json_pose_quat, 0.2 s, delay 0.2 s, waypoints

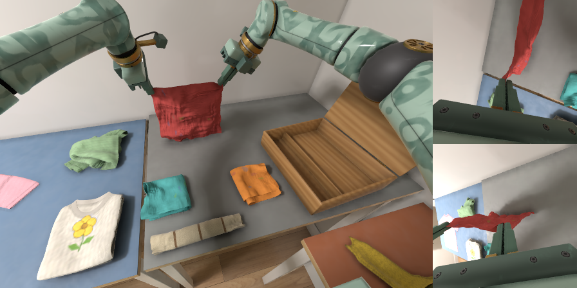R 698 -175 240, 27 50 -83, 14 -87 -48, 2. L 695 57 243, 40 -13 -91, -92 -3 -40, 2. Base. Head -14 46. Camera 175 -20 503, 68 -17 -72, -25 -97 0
{"right": {"position": [0.698, -0.175, 0.240], "rotation": [0.255, -0.955, -0.036, -0.148], "gripper": 0.002}, "left": {"position": [0.695, 0.057, 0.243], "rotation": [0.098, -0.691, 0.690, -0.192], "gripper": 0.002}, "base": [0.000, 0.000, 0.000], "head": [-0.251, 0.798]}

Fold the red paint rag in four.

{"right": {"position": [0.682, -0.175, 0.224], "rotation": [0.254, -0.957, -0.033, -0.138]}, "left": {"position": [0.679, 0.057, 0.227], "rotation": [0.092, -0.693, 0.692, -0.180], "gripper": 0.000}, "head": [-0.248, 0.799]}
